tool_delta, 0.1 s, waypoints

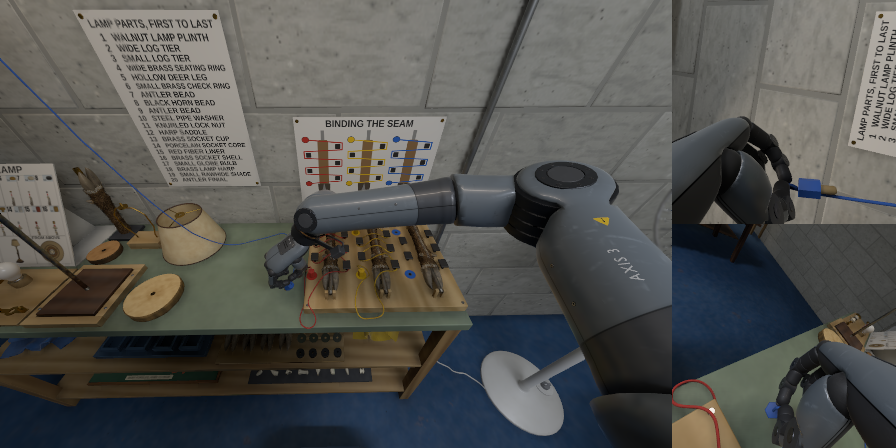R -120 471 338, -2 100 8, -92 1 -40, 0, tips 17 38 108, 24 51 109, 6 44 69, -13 41 61. L -560 -131 434, -54 48 69, -38 60 -71, 0, tips 17 -39 108, 24 -49 109, 6 -44 69, -13 -41 61. Base. Head 0 40. Camera 1278, 0 64 77, 100 0 0

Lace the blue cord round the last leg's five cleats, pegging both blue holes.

R490453457504493523500t500502499i500498499m500500501r500500500 L440526477500489494500t501498499i500502499m500500501r500500501 B500500500 E497500
